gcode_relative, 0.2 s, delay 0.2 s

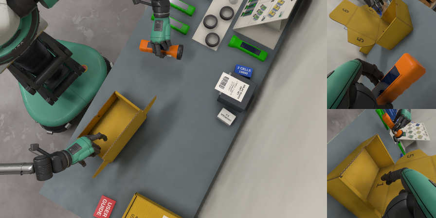R 575 -110 120, 37 9 -93, -9 99 6, 96, tips 15 -12 123, 24 106 124, 6 106 125, -10 40 67, -21 39 60. L 504 359 91, 42 -7 -91, -38 89 -24, 37, tips 15 -19 124, 23 -72 125, 6 -71 125, -10 -42 56, -22 -42 51. Base. Camera 804 13 1339, -11 13 -99, 76 65 0

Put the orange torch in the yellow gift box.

T1 G91 G1 X-6.6 Y15.0 Z-0.2 A-0.1 B-0.1 C2.1 S95.7
T2 G91 G1 X-22.7 Y12.0 Z0.1 A0.4 B0.0 C2.0 S22.4
M100 (base) 9.4 3.2 -1.8
